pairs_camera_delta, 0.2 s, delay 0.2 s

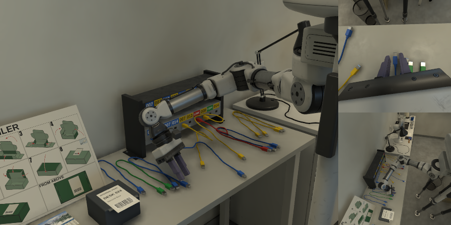R 47 207 1210, 51 86 1, -55 34 -76, 24. Camera 1457, -3 -93 -38

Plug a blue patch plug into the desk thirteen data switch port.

position x=+0 y=+0 z=+2 rotation rx=+0.0 ry=+1.4 rz=+0.5
